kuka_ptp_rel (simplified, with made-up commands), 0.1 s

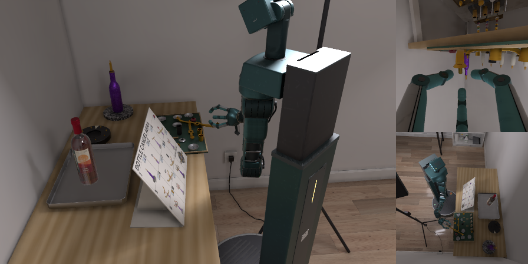R joints 52 8 113 32 -66 -104, 508 -233 79, 92 34 -20, -21 85 49, 41, tips 0 -28 153, 25 14 152, -25 14 152. Torso joints 494. Base. Camera -511 856 901, 61 -59 -52, -70 -71 -2

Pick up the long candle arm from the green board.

GRIP(40.4)
SET_torso({t1 -9.3})
